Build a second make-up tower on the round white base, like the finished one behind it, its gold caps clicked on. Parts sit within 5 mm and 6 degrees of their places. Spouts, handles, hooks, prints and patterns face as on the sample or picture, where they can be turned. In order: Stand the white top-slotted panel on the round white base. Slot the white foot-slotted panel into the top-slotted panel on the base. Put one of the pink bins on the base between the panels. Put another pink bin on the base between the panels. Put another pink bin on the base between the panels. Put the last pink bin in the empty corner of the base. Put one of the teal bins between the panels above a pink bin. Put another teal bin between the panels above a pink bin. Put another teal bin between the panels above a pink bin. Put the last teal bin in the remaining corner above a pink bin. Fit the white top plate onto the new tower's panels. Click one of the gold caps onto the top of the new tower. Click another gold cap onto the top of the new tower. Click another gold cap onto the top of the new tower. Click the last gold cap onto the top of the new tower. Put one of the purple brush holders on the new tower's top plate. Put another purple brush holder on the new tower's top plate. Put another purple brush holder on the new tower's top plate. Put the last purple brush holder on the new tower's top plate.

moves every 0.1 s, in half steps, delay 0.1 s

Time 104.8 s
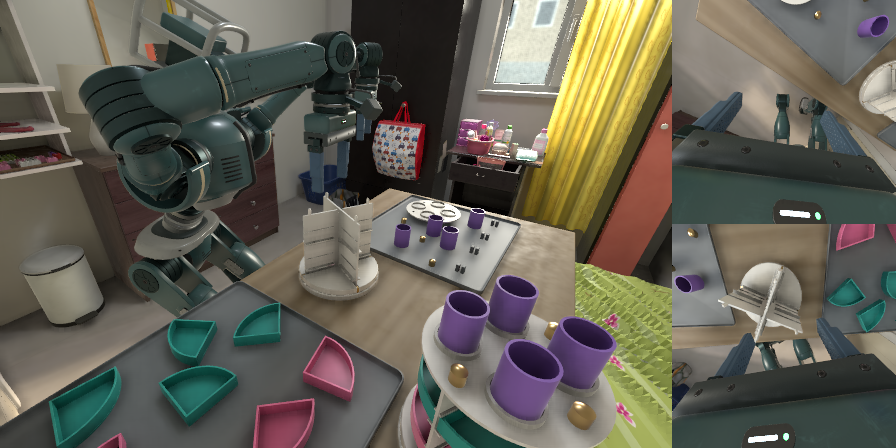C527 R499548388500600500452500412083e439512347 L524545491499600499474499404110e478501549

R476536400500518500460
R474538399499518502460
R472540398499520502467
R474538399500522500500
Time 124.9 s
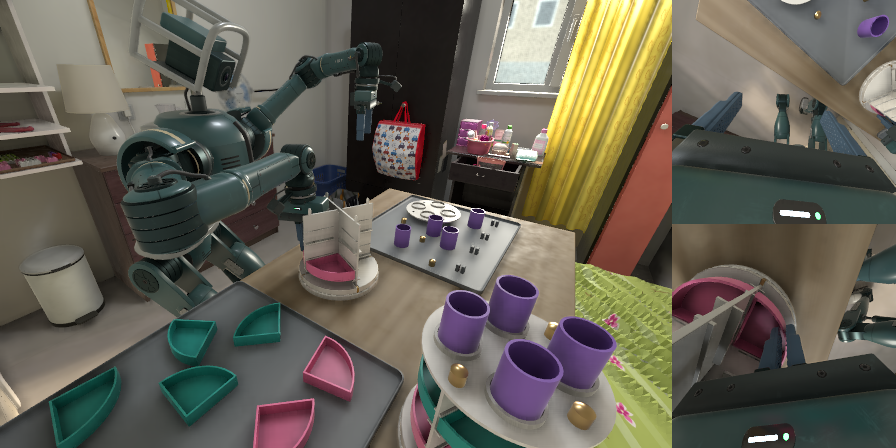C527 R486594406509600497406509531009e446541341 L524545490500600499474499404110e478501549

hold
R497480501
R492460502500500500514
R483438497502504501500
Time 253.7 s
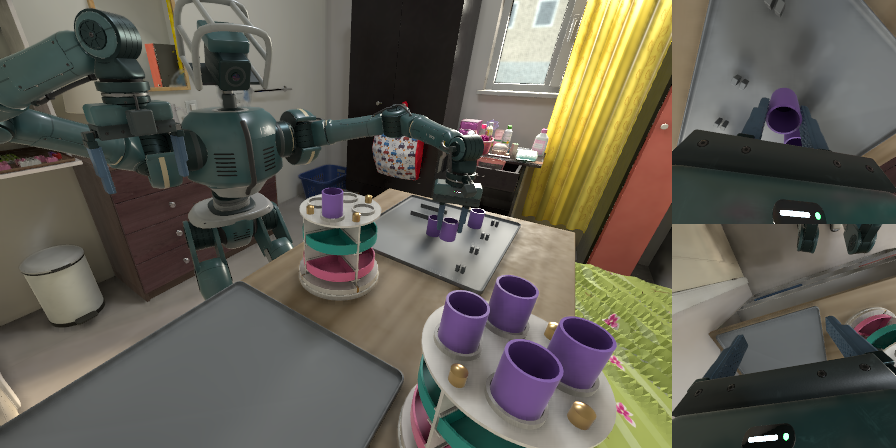C527 R420543378500600499563501577110e351517384 L578593430500600499405500532041e549533500

L433440482
L424434478
L418432477e485458490
L417432478
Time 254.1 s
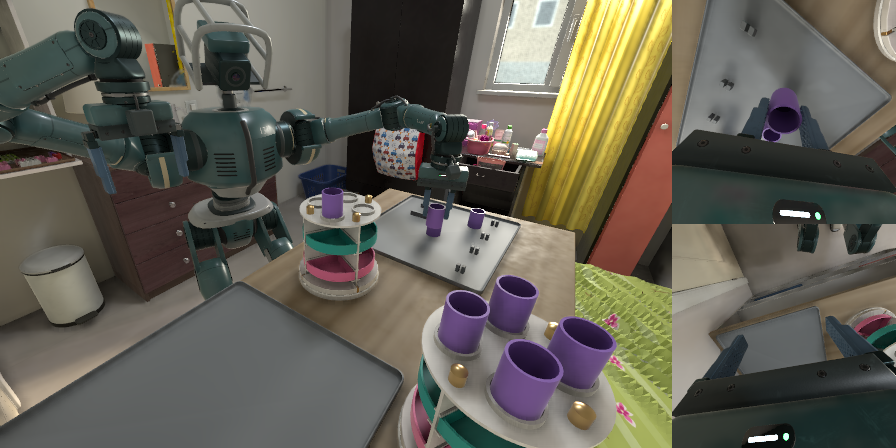C527 R420543378500600499563501577110e351517384 L565581426500600499405500532041e548528500

L417432478
L417432478
L417432478
L416434480
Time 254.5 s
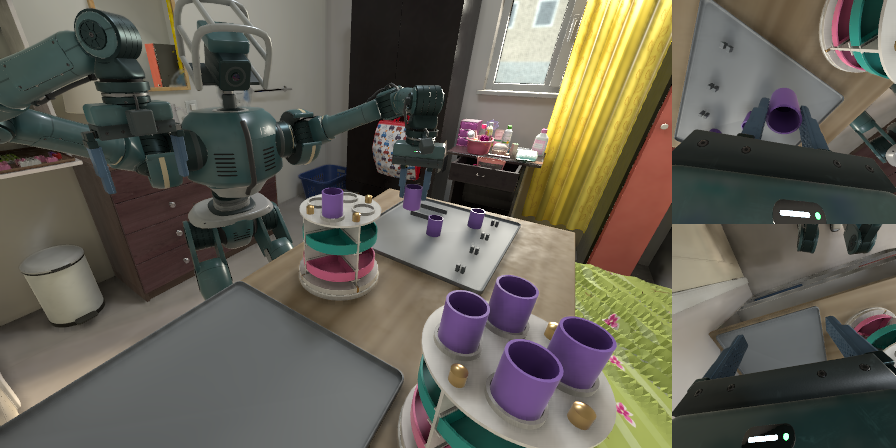C527 R420543378500600499563501577110e351517384 L547566422500600499405500532041e544519497

L413438481
L410444479
L408456470e463462460
L406468462
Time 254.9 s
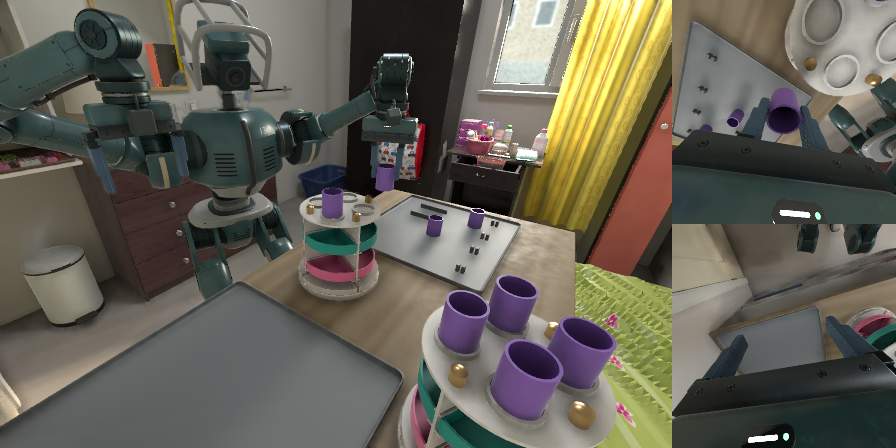C527 R420543378500600499563501577110e351517384 L528552417500600499405500532041e538512491

L404486454
L405504452
L411518458
L415524466
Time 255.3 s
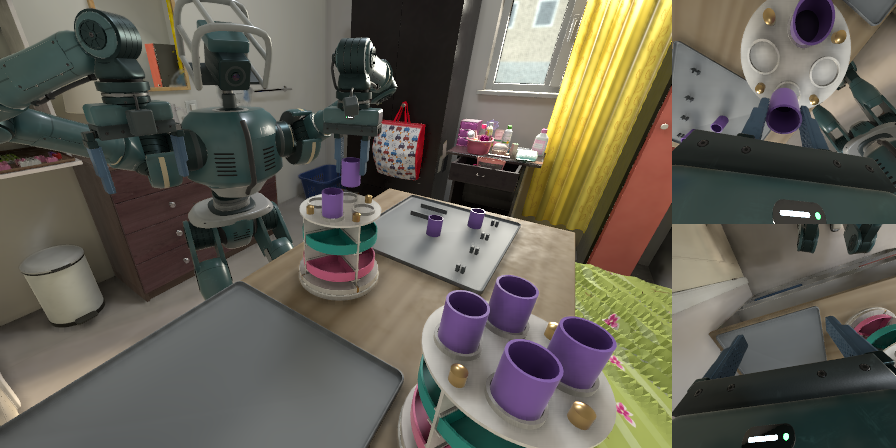C527 R420543378500600499563501577110e351517384 L508549408500600500405500532041e529506479

L434522477
L456516487
L480508494e490494494
hold
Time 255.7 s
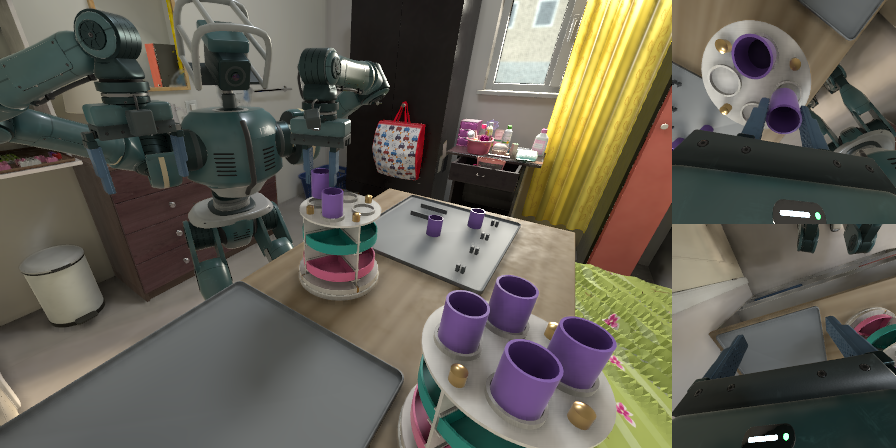C527 R420543378500600499563501577110e351517384 L494553403499600500405500532041e524506471

hold
hold
hold
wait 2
L500508500
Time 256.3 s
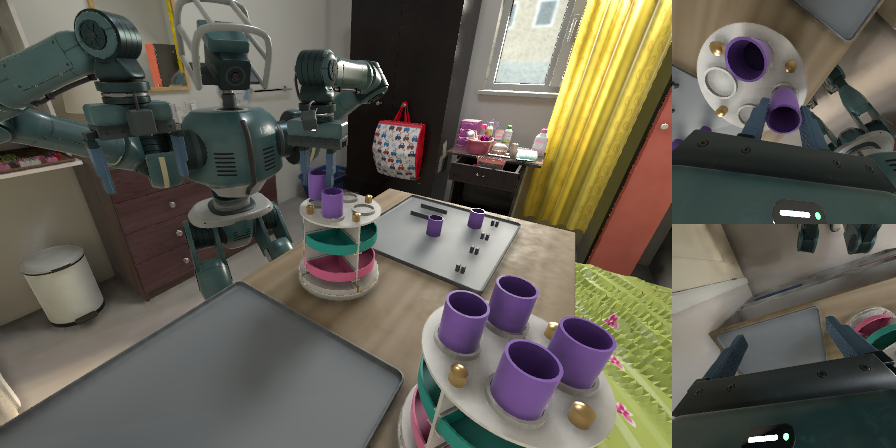C527 R420543378500600499563500577110e351517384 L493553403499600499405499533041e523506471

L500516500
L502520501
L500518500
L500512500
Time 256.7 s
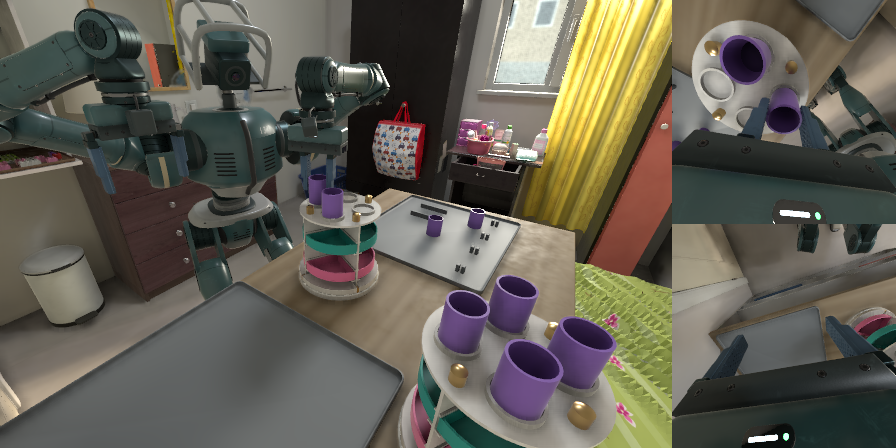C527 R420543378500600499563500577110e351517384 L493557403499600499405499533041e524507471

hold
hold
L500500500500500500511
hold
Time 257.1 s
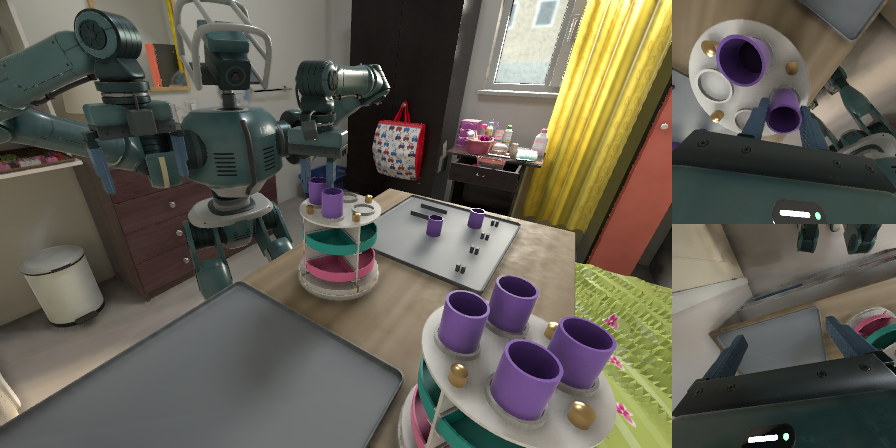C527 R420543378500600499563500577110e351517384 L493558403499600499405499532041e524507471

hold
hold
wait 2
L500482500
L500462500500500500506
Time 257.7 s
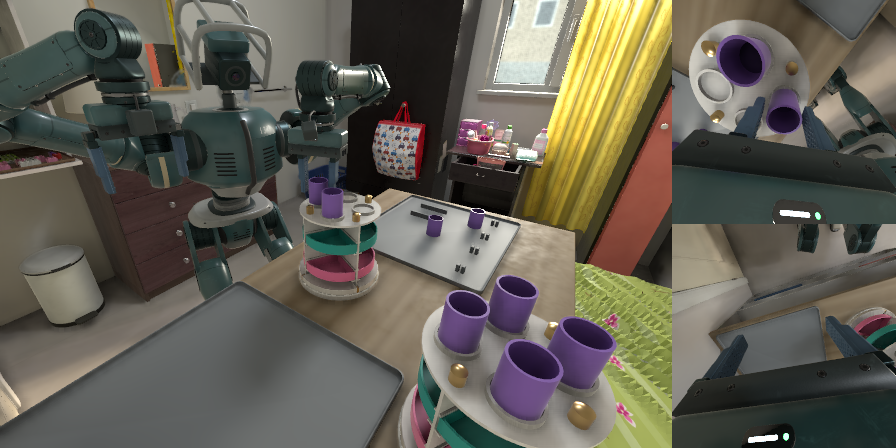C527 R420543378500600499563500577110e351517384 L493557403499600500405499532052e524507471

L500454500
L504458505
L518464516
L537472528
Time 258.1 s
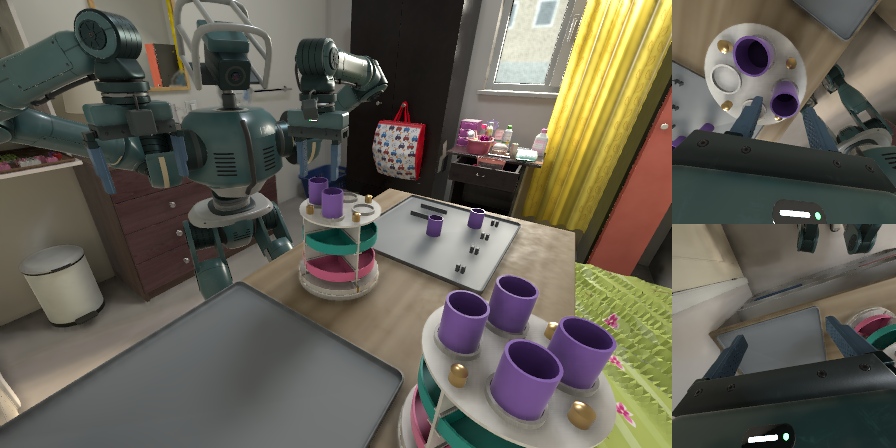C527 R420543378500600499563500577110e351517384 L494548403499600499405500533058e523504472

L562490544
L580510553
L590528556e552520568
L591540555e551526570
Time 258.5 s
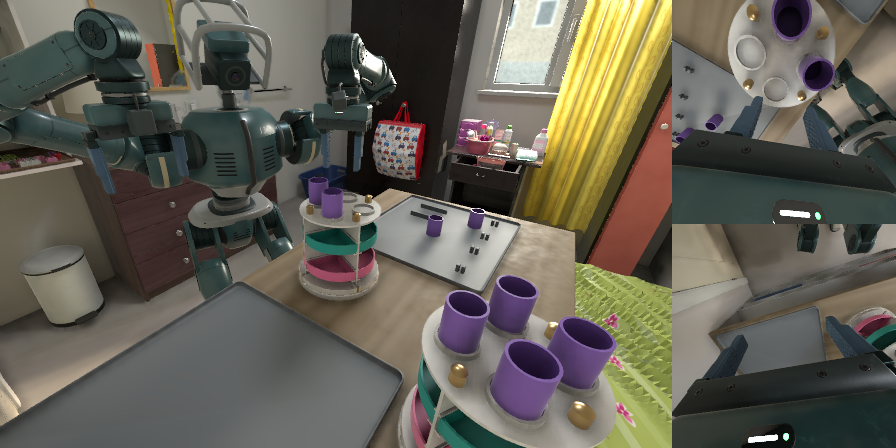C527 R420543378500600499563500577110e351517384 L508547413499600499405500532058e530505481

L589546551e547532565
L589550546
L590554545
L590554545
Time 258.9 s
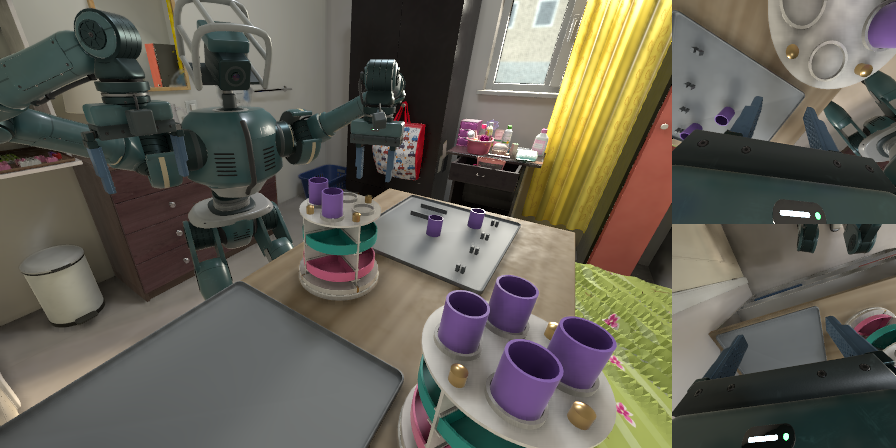C527 R420543378501600499563500577110e351517384 L527558424499600499405500532058e540512496

L588554544
L589556542
L587556543e516532546
L586556544
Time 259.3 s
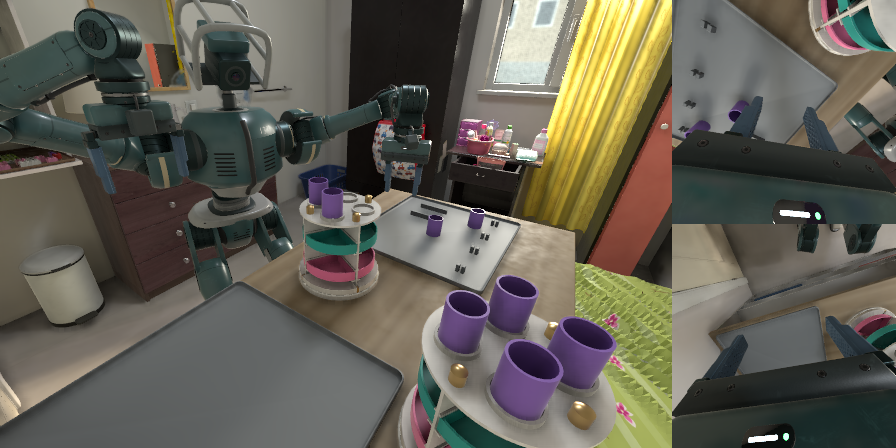C527 R420543378500600499563500577110e351517384 L546570433499600499405500532058e547521507

L586556544
L587558545
L584556543
L574548540
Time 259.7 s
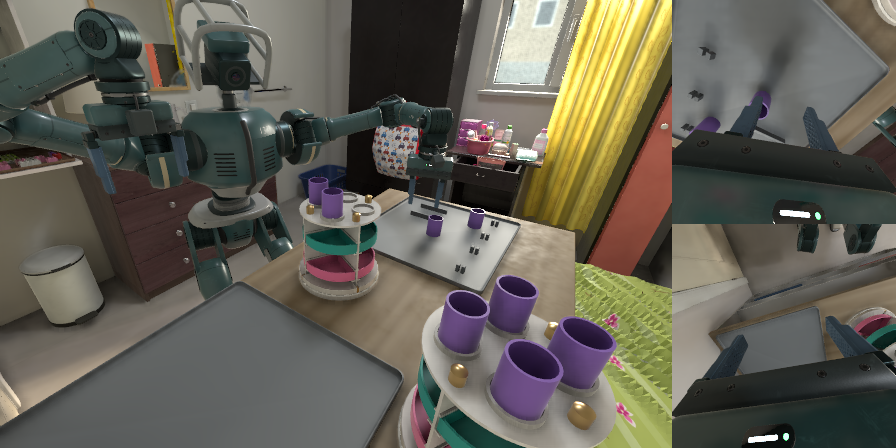C527 R421543378500600499563500577110e351517384 L565582443499600499405500532058e549529516

L556538531
L538526522
L519512512
hold
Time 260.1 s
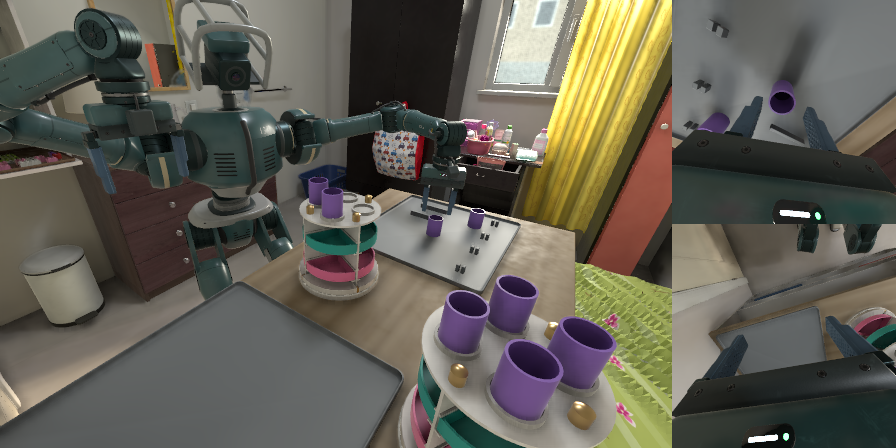C527 R420543378500600499563500577110e351517384 L576589449500600500405500532058e550534520

hold
hold
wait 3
L500514500
L501528498
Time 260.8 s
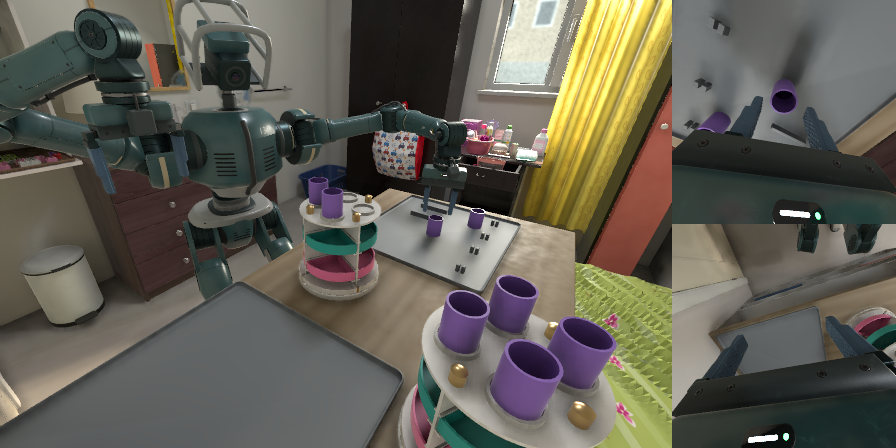C527 R420543378500600499563501577110e351517384 L576590449500600500405500532058e550534520

L500538500e501504498
L498540499
L498534499
L500530500500500500479
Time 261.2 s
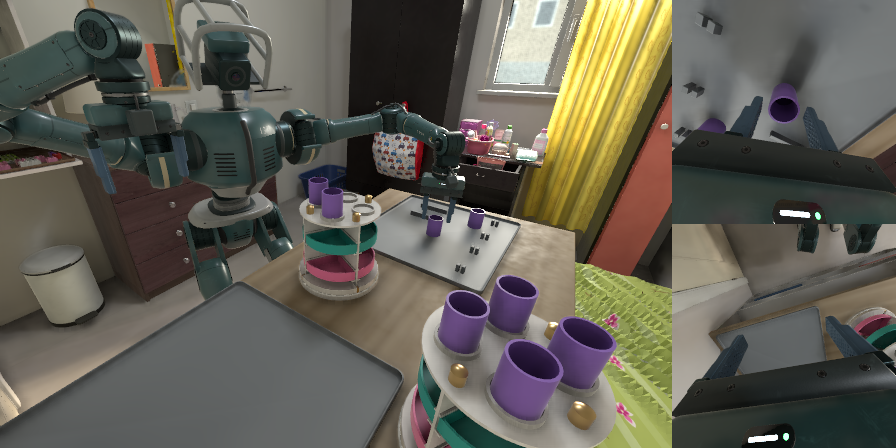C527 R420543378500600499563501577110e351517384 L576596449500600499405500532058e551535520

L502520501
hold
L500502500
hold
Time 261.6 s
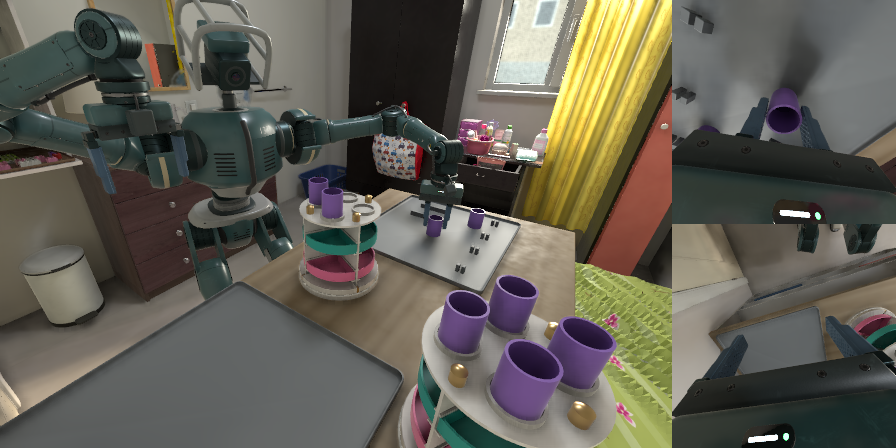C527 R420543378500600499563501577110e351517384 L576601449500600500405500532041e551537520

hold
L500500500500500500494
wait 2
L500482500
L498466499
L494458491
L485460483
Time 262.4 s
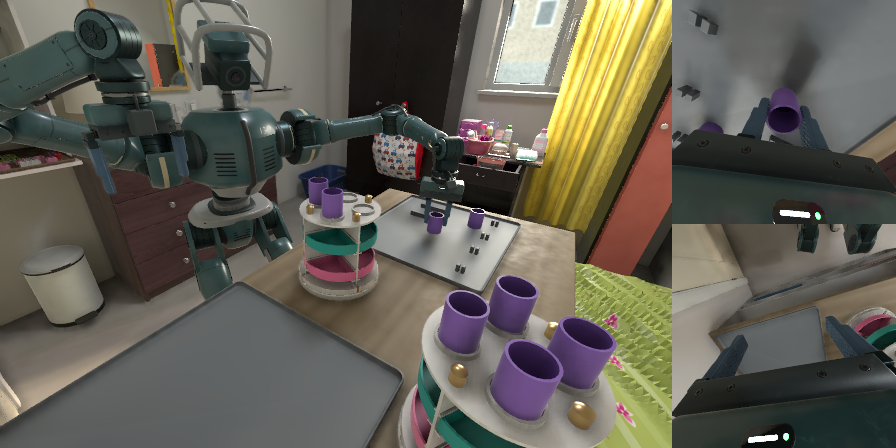C527 R420543378500600499563500577110e351517384 L576597449500600499405500532041e551536520

L471458470
L460454458
L450446448
L443438441e490464451
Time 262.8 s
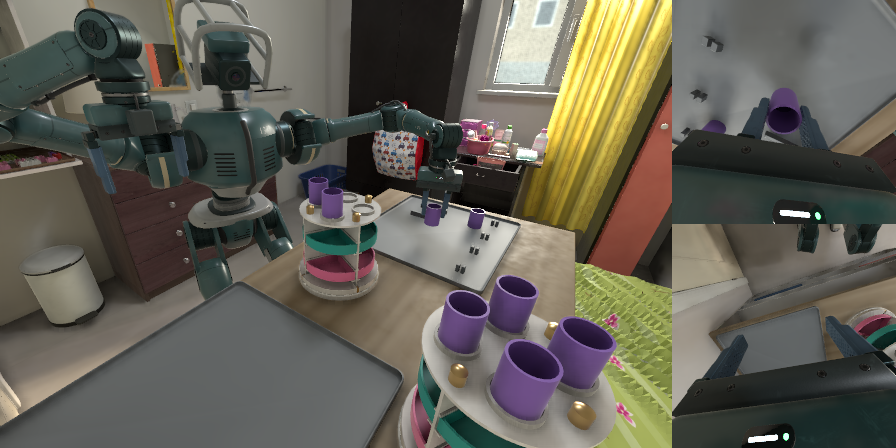C527 R420543378500600499563501577110e351517384 L570588443500600499405500532041e550532516

L439436438e486460447
L439436436e482460442
L441438437
L441436437
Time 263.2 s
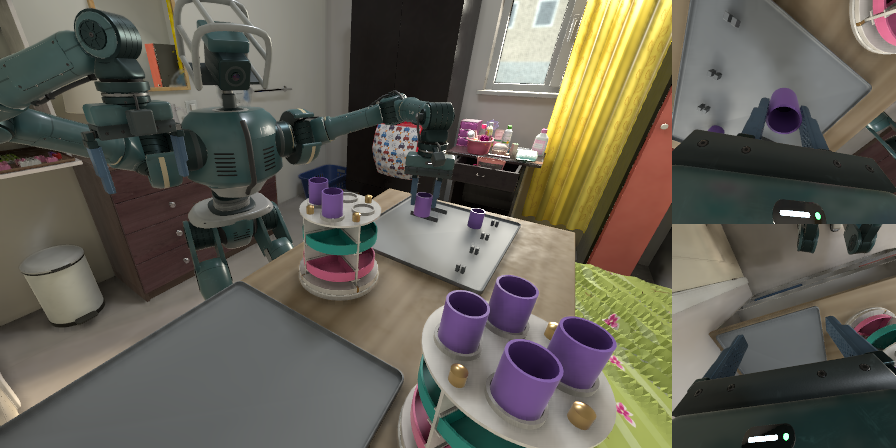C527 R420543378500600499563501577110e351517384 L558575430500600500405500532041e548524504

L439436438
L439434436
L439438436
L438444437
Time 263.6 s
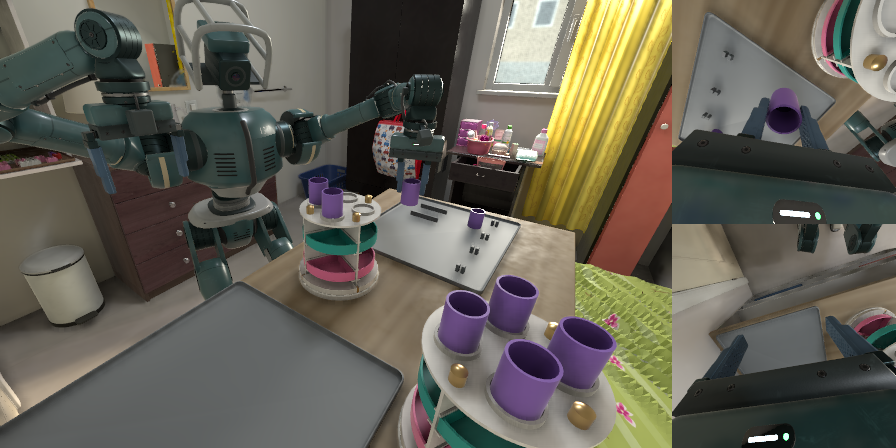C527 R420543378500600499563501577110e351517384 L545561416500600499405500532041e541517491

L431454433
L427466433e447476431
L422488439e450484440
L424504452
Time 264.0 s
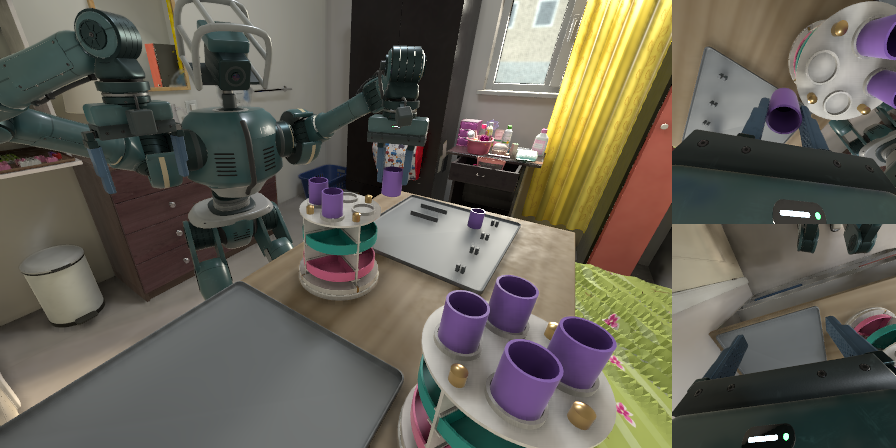C527 R420543378500600499563501577110e351517384 L530551402499600500405500532041e531512476

L441516470
L462516486
L483512494
hold
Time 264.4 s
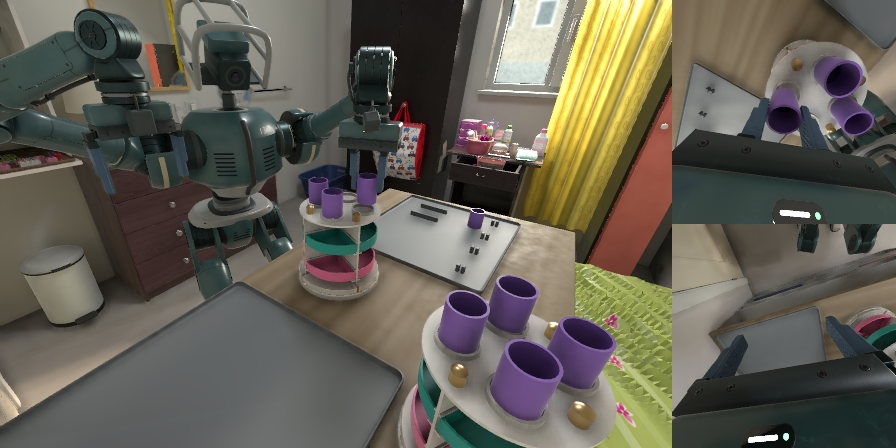C527 R420543378500600499563500577110e351517384 L517553395500600499405500532041e525511469

hold
hold
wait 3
L499508502
L499518502
